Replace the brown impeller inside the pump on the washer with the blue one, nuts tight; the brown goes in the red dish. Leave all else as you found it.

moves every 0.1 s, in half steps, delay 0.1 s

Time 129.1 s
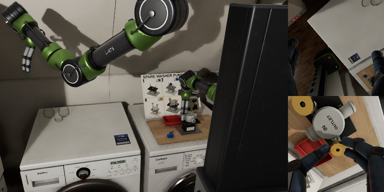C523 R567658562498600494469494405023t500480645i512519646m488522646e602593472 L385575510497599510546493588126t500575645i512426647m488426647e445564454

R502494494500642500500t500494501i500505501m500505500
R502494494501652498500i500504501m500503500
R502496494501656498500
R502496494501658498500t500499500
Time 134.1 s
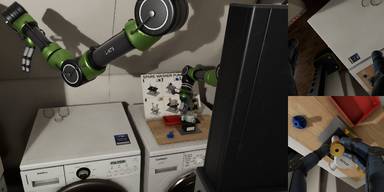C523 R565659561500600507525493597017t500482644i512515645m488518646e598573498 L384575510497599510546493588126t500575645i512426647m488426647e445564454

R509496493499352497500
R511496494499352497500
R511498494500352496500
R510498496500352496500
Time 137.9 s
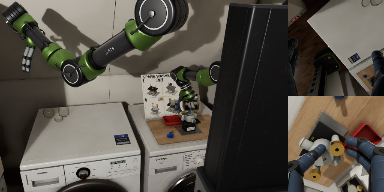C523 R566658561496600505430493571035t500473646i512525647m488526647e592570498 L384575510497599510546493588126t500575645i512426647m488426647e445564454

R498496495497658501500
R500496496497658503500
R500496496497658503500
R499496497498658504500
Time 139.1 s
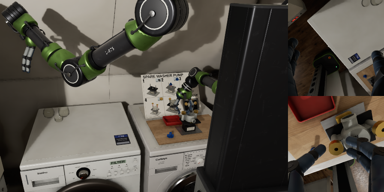C523 R566658562507600497597493477035t500473646i512525647m488526647e607592476 L384575510497599510546493588126t500575645i512426647m488426647e445564454

R501498503505568504500
R502498501503536503500
hold
hold
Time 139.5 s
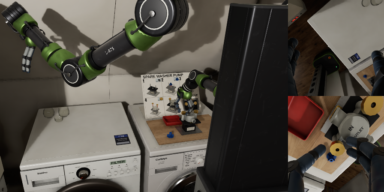C523 R566658562504600497582495442035t500473646i512525647m488526647e608594473 L384575510497599510546493588126t500575645i512426647m488426647e445564454

hold
hold
Rt500504500i500496500m500495500
Rt500505500i500495500
Rt500505500i500495500m500494500
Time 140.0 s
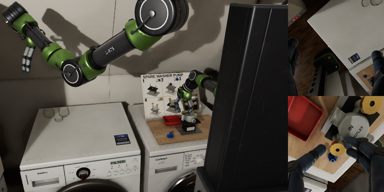C523 R566658562504600497581495441032t500475646i512524647m488524647e608594472 L384575510497599510546493588126t500575645i512426647m488426647e445564454

Rt500505500i500495500m500494500
Rt500501500i500499500m500499500
Rt500504499i500497499m500497499
Rt500508497i500494498m500493497
Rt500512495i500491497m500490496
R501498498500496500500t500506498i500495499m500494498
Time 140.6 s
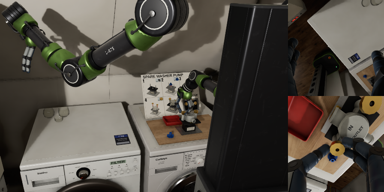C523 R566658562504600497581495442018t500483644i512517646m488519646e608594472 L385575510497599510546493588126t500575645i512426647m488426647e445564454

R501498498500478500500t500506498i500495499m500493498
R501498498500454500500
R501500498501418498500
R500500496501388498500
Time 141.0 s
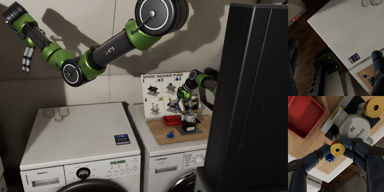C523 R566658562505600498591495460018t500482644i512516646m488519646e608593475 L385575510497599510546493588126t500575645i512426647m488426647e445564454

R500498496500368500500
R500498494499358502500t500508498i500495498m500492498
R500498494499354502500t500509497i500494498m500491498
R503498493499354502500t500511496i500493497m500490497
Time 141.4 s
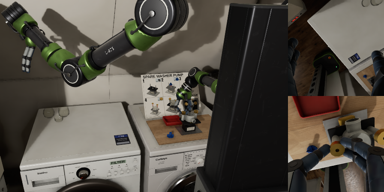C523 R565659562506600503595493532017t500482644i512516646m488518646e605586485 L384575510497599510546493588126t500575645i512426647m488426647e445564454

R503498493497354501500i500494498
R506498492497354501500
R506498492498354499500
R507498492498354499500
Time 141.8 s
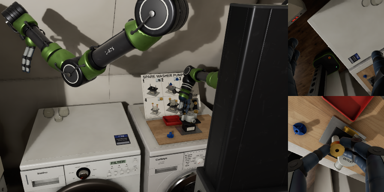C523 R565659561502600506543493590017t500482644i512515645m488518646e600576495 L384575510497599510546493588126t500575645i512426647m488426647e445564454

R509498493499354497500
R509498493499352497500
R511498494499352497500
R510498496500352496500
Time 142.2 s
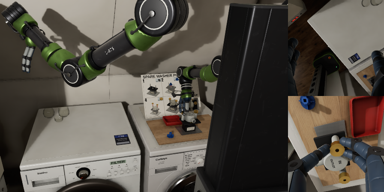C523 R566659561496600506466493594017t500483644i512515645m488518646e593568500 L384575510497599510546493588126t500575645i512426647m488426647e445564454

R512498496500352496500
R512498498502352496500
R512498498502354496500
R511498500502354494500
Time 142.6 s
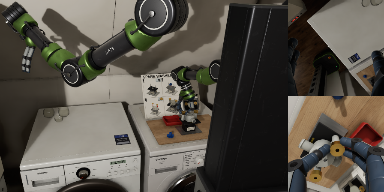C523 R566658561493600502409493540017t500483644i512515646m488518646e592575493 L384575510497599510546493588126t500575645i512426647m488426647e445564454

R510498502504354495500
R507498503503352497500
R507498503503352497500
R507498503503352497500
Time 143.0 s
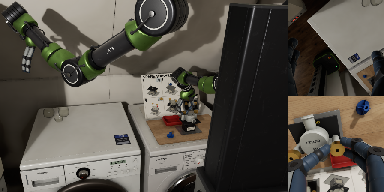C523 R567658561493600497408493463017t500483644i512516646m488518646e595585482 L384575510497599510546493588126t500575645i512426647m488426647e445564454

R505498504505352498500
R505498504505356498500
R503498503504376500500
R503498503504402500500
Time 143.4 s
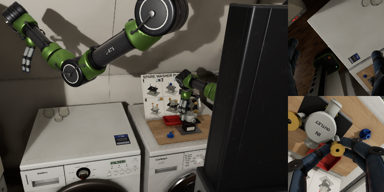C523 R567658562498600494460493408017t500483644i512515646m488518646e601592473 L384575510497599510546493588126t500575645i512426647m488426647e445564454

R504498502504438500500
R504498502504466502500
hold
Rt500509497
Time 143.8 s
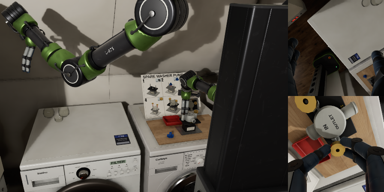C523 R567658562499600494487494401017t500483644i512516646m488519646e604594470 L384575510497599510546493588126t500575645i512426647m488426647e445564454

hold
hold
R504498500500504500500t500507498i500495498m500492497
R504498500500510500500t500502499i500498499m500497499
R505498498500530500500t500499500i500501500m500501500
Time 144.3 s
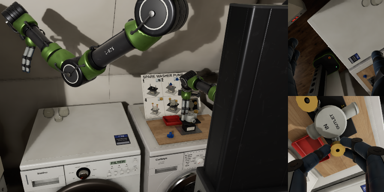C523 R567658562499600495487494401017t500483644i512516646m488519646e604594470 L384575510497599510546493588126t500575645i512426647m488426647e445564454

R505496498500556500500t500498500i500502500m500502500
R505496493500592500500t500497500i500503500m500503500
R503496493500622500500t500496500i500504500m500503500
R503496493500642500500t500494501i500507501m500505500
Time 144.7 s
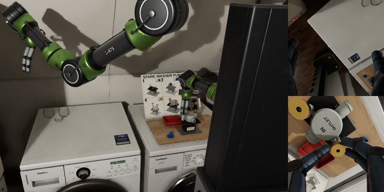C523 R567658562497600494455494411023t500480644i512518646m488522647e601592473 L385575510497599510546493588126t500575645i512426647m488426647e445564454

R502496494501652498500t500494501m500503500 L503498499
R502496494501656498500i500505501
R502496494499658497500i500503500
R503496493499658497500
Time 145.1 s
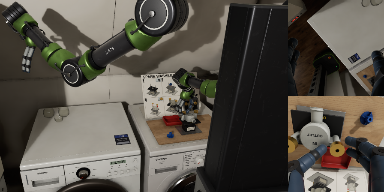C523 R567658561493600499404493472034t500474645i512525647m488526647e594584484 L384575510497599510546493588126t500575645i512426647m488426647e445564454

R503494493499658497500t500499500
R503494493498658499500
R500494494498658499500
R500496494496658500500
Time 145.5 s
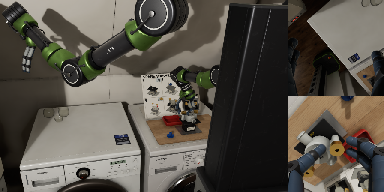C523 R566658561495600505417493555035t500473645i512526647m488526647e592573495 L385575510497599510546493588126t500575645i512426647m488426647e445564454

R500496494496658500500
R500496494497658503500
R500496496497658503500
R499496497498658504500
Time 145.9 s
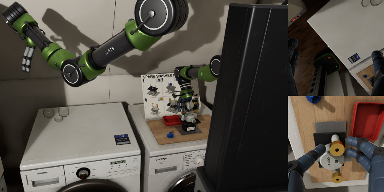C523 R566658561500600507487493599036t500473645i512526647m488526647e596571499 L384575511497599510546493588126t500575645i512426647m488426647e445564454

R498496499498658504500
R498496499498660506500
R498496499498660506500
R500496500500660506500
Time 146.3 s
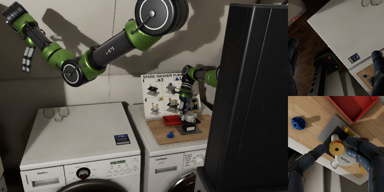C523 R565658562505600505567493574036t500473645i512526647m488526647e603581491 L385575510497599510546493588126t500575645i512426647m488426647e445564454

R501498503500658504500
R501498503503658503500
R501498503503654503500
R502498501505634504500
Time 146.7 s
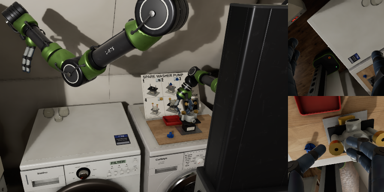C523 R566658562507600499600493497036t500473645i512526647m488526647e607590479 L385575510497599510546493588126t500575645i512426647m488426647e445564454

R501498503505608504500
R501498503505570504500
hold
hold
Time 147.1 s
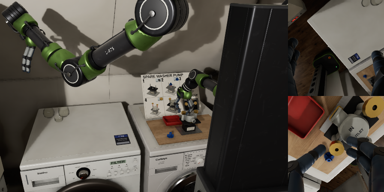C523 R566658562505600497583494444036t500473645i512526647m488526647e608593473 L385575510497599510546493588126t500575645i512426647m488426647e445564454

hold
hold
hold
Rt500504500i500496500m500496500
Ri500495500m500495500
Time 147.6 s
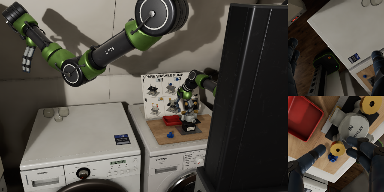C523 R566658563504600497581495441035t500473645i512526647m488526647e608594473 L385575510497599510546493588126t500575645i512426647m488426647e445564454

Rt500505500i500495500m500495500
Rt500504500i500495500m500495500
Rt500504500i500495500m500495500
Rt500501500i500499500m500499500
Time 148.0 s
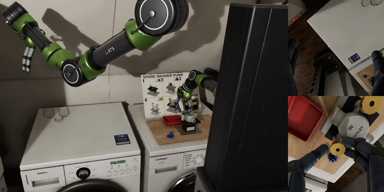C523 R566658563504600497581495441024t500479645i512520647m488521647e608594473 L385575510497599510546493588126t500575645i512426647m488426647e445564454

Rt500503499i500498499m500496499
Rt500507497i500495498m500493497
Rt500511496i500492497m500490496
Rt500505498i500496499m500494498
R501498498500496500500t500506498i500496499m500492498
R501498498500478500500
R501500498500452500500
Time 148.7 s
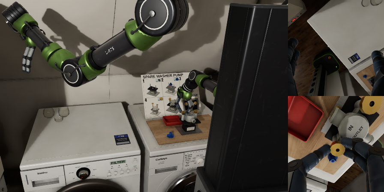C523 R566658563504600497582495442018t500483644i512517646m488519646e608594473 L385575510497599510546493588126t500575645i512426647m488426647e445564454

R502500496500418500500
R500500496500388500500
R500500496500368500500
R500500494499358502500t500507498i500495499
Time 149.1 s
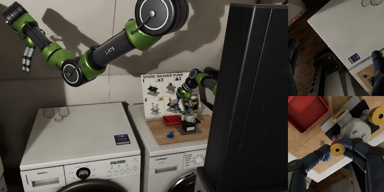C523 R566658562506600500598494483018t500482644i512516646m488519646e607590479 L384575510497599510546493588126t500575645i512426647m488426647e445564454

R501498492499354502500t500509497i500494498m500491497
R501498492497354501500t500510497m500490497
R503498493497354501500
R506498492497354501500
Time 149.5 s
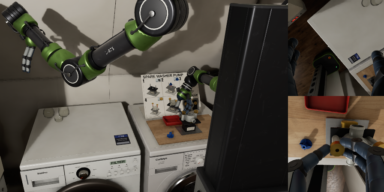C523 R565658562505600505581493558017t500482644i512515645m488518646e603581491 L384575510497599510546493588126t500575645i512426647m488426647e445564454

R506498492498354499500
R507498492498354499500
R507498492499354497500
R509498493499352497500
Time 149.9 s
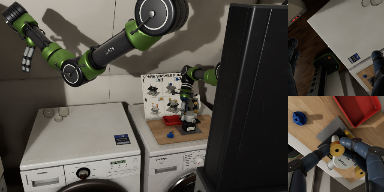C523 R565658561500600507515493599017t500482644i512515645m488518646e596571499 L385575510497599510546493588126t500575645i512426647m488426647e445564454

R511498494499352497500
R511498494500352496500
R512498496500352496500
R512498498502354496500
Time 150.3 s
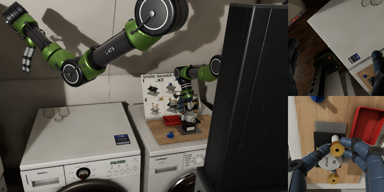C523 R566658561495600505439493579017t500482644i512515645m488518646e592571498 L384575510497599510546493588126t500575645i512426647m488426647e445564454

R511498500502354496500
R511498500502354496500
R510498502502352494500
R507498503504352495500
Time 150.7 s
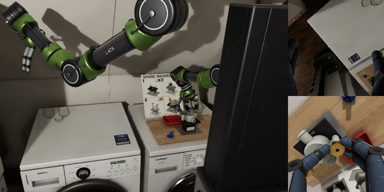C523 R567658561493600500401493512017t500483644i512516645m488518647e593580488 L385575510497599510546493588126t500575645i512426647m488426647e445564454

R507498503503352497500
R507498503505352498500
R505498504505352498500
R505498504504356500500
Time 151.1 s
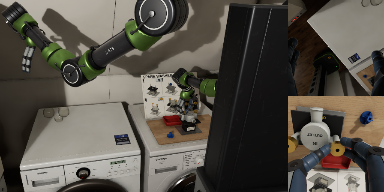C523 R567658562495600495423493437017t500483644i512516645m488519647e598589477 L384575510497599510546493588126t500575645i512426647m488426647e445564454

R503498503504376500500
R503498503504402500500
R504498502504436500500
R504498502
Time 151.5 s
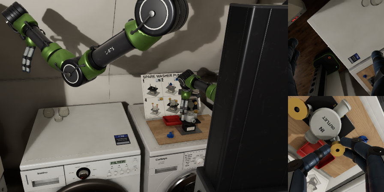C523 R567658562499600493477493403017t500483644i512516646m488519647e603593471 L384575510497599510546493588126t500575645i512426647m488426647e445564454

hold
hold
hold
hold
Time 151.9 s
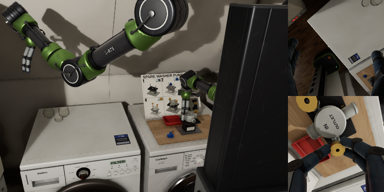C523 R567658562500600494487494401017t500483644i512516646m488519647e603594471 L384575510497599510546493588126t500575645i512426647m488426647e445564454

R504498500502504501500t500507498i500496499m500491497
R504498500502510501500t500502499i500499499m500497499
R505498498502530501500t500499500i500501500m500501500
R505498498502554501500t500498500i500502500m500502500
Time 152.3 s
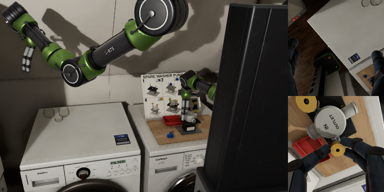C523 R567658562499600495482495402019t500482644i512517646m488520647e603594471 L384575510497599510546493588126t500575645i512426647m488426647e445564454

R504498495499590502500t500497500i500503500m500503500
R505498493500622500500t500496500i500504500m500503500
R503498493500642500500t500493501i500507501m500504500
R503496493501652498500
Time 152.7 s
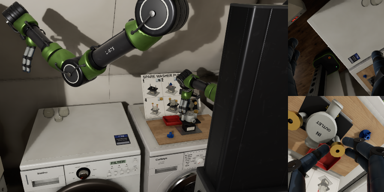C523 R567658561495600495432493427028t500478645i512521646m488524647e599590475 L385575510497599510546493588126t500575645i512426647m488426647e445564454

R502496494501656498500i500505501
R502496494499658497500t500498500
R503496493499658497500
R503496493499658497500t500499500
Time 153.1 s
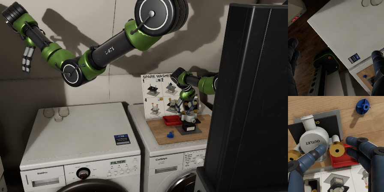C523 R566658561493600501400493504035t500474645i512526647m488526647e593581487 L384575510497599510546493588126t500575645i512426647m488426647e445564454

R503494493498658499500
R500494494498658499500
R500494494496658500500
R500494494496658500500
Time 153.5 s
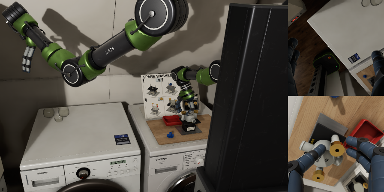C523 R566658561496600506438493578035t500473645i512526647m488526647e592571498 L385575510497599510546493588126t500575645i512426647m488426647e445564454

R500496496497658503500
R500496496497658503500
R499496497498658504500
R499496497498658504500
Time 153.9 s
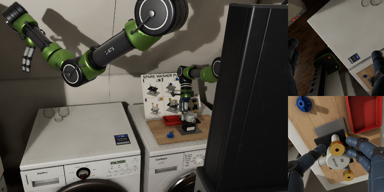C523 R566658561502600507519493598035t500473645i512526647m488526647e597573498 L385575510497599510546493588126t500575645i512426647m488426647e445564454

R498498499498660504500
R498498499500660506500
R499498502500660506500
R501496503500658504500
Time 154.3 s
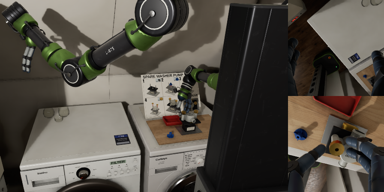C523 R566658562507600503587493549035t500473645i512526647m488526647e604584488 L385575510497599510546493588126t500575645i512426647m488426647e445564454

R501496503502658505500
R502498501502654505500
R502498501505634504500
R501498503505608504500
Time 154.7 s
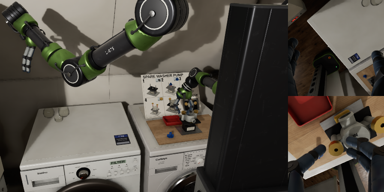C523 R566658562506600497595493468035t500473645i512526647m488526647e607592476 L385575510497599510546493588126t500575645i512426647m488426647e445564454

R501496503503570503500
hold
R500498500
R501500498502504501500
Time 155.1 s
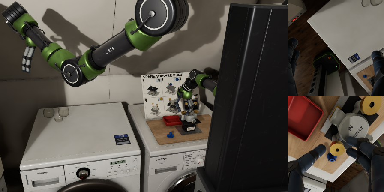C523 R566658563504600496581495442035t500473645i512526647m488526647e608593473 L385575510497599510546493588126t500575645i512426647m488426647e445564454

hold
hold
Rt500504501i500495500m500495500
Rt500504501m500494500
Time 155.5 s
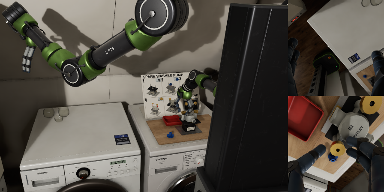C523 R566658563504600497581495441034t500474646i512525647m488525647e608594473 L385575510497599510546493588126t500575645i512426647m488426647e445564454

Rt500505500i500494500m500494500
Rt500506500i500494500m500494500
Rt500504499i500498499m500497499
Rt500506498i500497499m500495498
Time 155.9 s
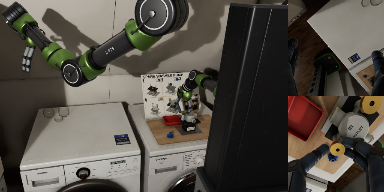C523 R566658562504600497581495441022t500480646i512519647m488520647e608594473 L385575510497599510546493588126t500575645i512426647m488426647e445564454

R503498499500496500500t500509496i500494497m500492496
R501498498500478500500t500507497i500495498m500493497
R501498498500454500500t500504498i500497499m500494498
R501498498500418500500t500505498i500497499m500493498
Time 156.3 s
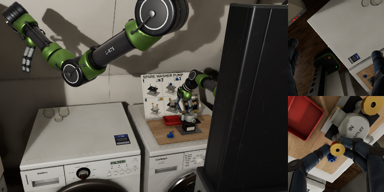C523 R566658562505600497586495450018t500482644i512517645m488519646e608593474 L385575510497599510546493588126t500575645i512426647m488426647e445564454

R502498496500388500500
R500496496500368500500t500506498i500496499
R500496494499358502500t500508498i500496499m500492498
R500496494499354502500t500509497i500495499m500492498
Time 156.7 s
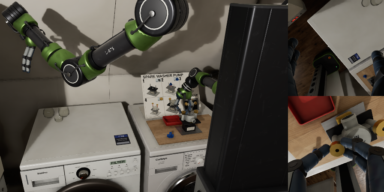C523 R565658562507600501599493512018t500482644i512516645m488518646e606588482 L384575510497599510546493588126t500575645i512426647m488426647e445564454

R501496492499354502500t500511496i500495498m500491497
R503496493499354502500
R504496491497354501500m500491497
R506496492498352499500
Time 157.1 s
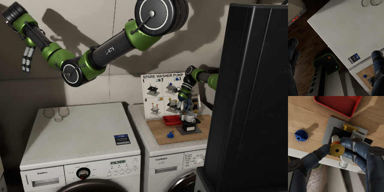C523 R565658562503600506560493579017t500482644i512515645m488518646e602579493 L385575510497599510546493588126t500575645i512426647m488426647e445564454

R507496492498352499500
R507496492499352497500
R509496493499354497500
R509496493499354497500
